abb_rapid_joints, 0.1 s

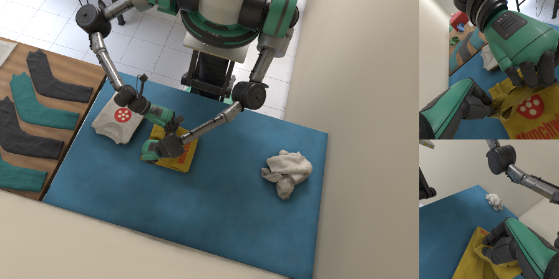R joints 61 54 -67 105 110 -55 -57, 431 -73 101, 0 24 -97, -1 97 24, 1, tips 16 35 125, 23 52 126, 3 51 126, -13 47 121, -28 49 109. L joints 70 -2 -51 49 67 -81 -51, 565 -73 99, -1 15 -99, -1 99 15, 0, tips 13 -37 126, 18 -50 125, 4 -51 126, -13 -47 122, -28 -49 110. Torso joints 266. Base. Camera 807 115 1031, -36 -2 -93, -28 96 9
T_ROB_R: MoveAbsJ [60.7,54.0,-67.3,104.9,109.8,-54.9,-57.4], vmax, fine, tool0;
T_ROB_R: g_MoveTo 1.4;
T_ROB_R: Set_thumb [15.5,35.2,124.9];
T_ROB_R: Set_index [22.6,52.0,126.2];
T_ROB_R: Set_middle [3.3,51.2,126.0];
T_ROB_R: Set_ring [-12.7,47.2,121.4];
T_ROB_R: Set_little [-27.6,48.8,109.2];
T_ROB_L: MoveAbsJ [70.2,-2.1,-50.9,49.0,66.6,-81.0,-51.2], vmax, fine, tool0;
T_ROB_L: g_MoveTo 0.0;
T_ROB_L: Set_thumb [13.0,-37.2,126.5];
T_ROB_L: Set_index [18.4,-50.4,125.3];
T_ROB_L: Set_middle [4.2,-50.7,126.5];
T_ROB_L: Set_ring [-12.5,-47.0,121.9];
T_ROB_L: Set_little [-27.6,-48.9,109.6];
Set_torso [266.2];
Set_base [0.0,0.0,0.0];

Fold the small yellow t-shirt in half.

T_ROB_R: MoveAbsJ [59.0,54.4,-67.4,103.7,110.7,-54.5,-60.3], vmax, fine, tool0;
T_ROB_R: g_MoveTo 0.0;
T_ROB_R: Set_thumb [17.3,59.0,116.0];
T_ROB_R: Set_index [19.8,37.2,119.9];
T_ROB_R: Set_middle [4.2,44.4,122.5];
T_ROB_R: Set_ring [-12.7,47.1,121.4];
T_ROB_R: Set_little [-27.5,48.8,109.2];
T_ROB_L: MoveAbsJ [71.0,-2.6,-54.8,46.7,69.4,-77.9,-51.7], vmax, fine, tool0;
T_ROB_L: Set_thumb [17.6,-67.6,115.4];
T_ROB_L: Set_index [19.8,-36.1,119.5];
T_ROB_L: Set_middle [4.8,-41.7,122.0];
T_ROB_L: Set_ring [-12.5,-46.9,121.9];
T_ROB_L: Set_little [-27.6,-48.8,109.6];
Set_torso [267.0];
Set_base [0.1,0.0,0.0];
